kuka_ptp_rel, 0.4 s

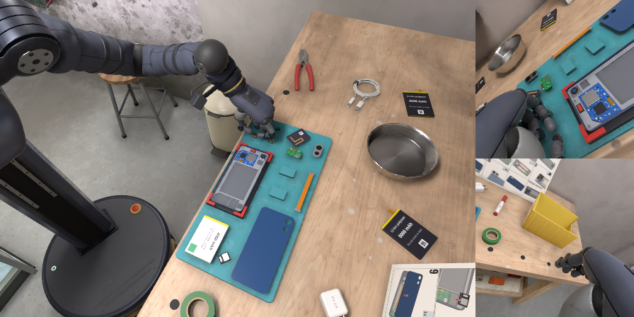R joints 124 17 -84 123 90 -96 105, 373 13 280, 0 0 -100, 100 0 0, 96, tips 15 -12 123, 21 106 124, 4 106 125, -13 107 122, -28 104 102. L joints -26 39 46 121 44 -80 13, 353 535 15, 0 0 -100, -91 -40 0, 5, tips 18 -32 106, 18 -61 108, 7 -43 74, -9 -41 66, -22 -39 59. Torso joints 688. Base. Camera 700 217 616, -45 33 -83, 66 75 -6

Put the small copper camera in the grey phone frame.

L: PTP_REL {A1 -0.07, A2 -0.22, A3 -0.17, A4 -0.11, A5 -0.18, A6 0.31, A7 -0.12}
L: GRIP(1.0)
L: SET_thumb({thumb_x -0.1, thumb_y -3.7, thumb_z 0.2})
L: SET_index({index_x 0.0, index_y 3.9, index_z 0.0})
